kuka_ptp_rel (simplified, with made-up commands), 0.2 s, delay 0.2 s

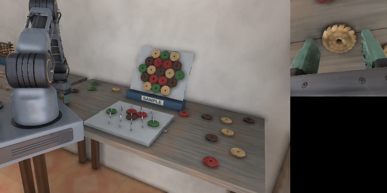R joints -61 50 101 0 29 38, 284 401 31, 0 0 -100, -39 92 0, 68. Torso joints 556. Base. Camera -100 -742 524, 61 70 -37, 77 -64 6

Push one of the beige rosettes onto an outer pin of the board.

PTP_REL {A1 -0.04, A2 0.49, A3 -0.31, A4 -0.01, A5 -0.14, A6 0.05}
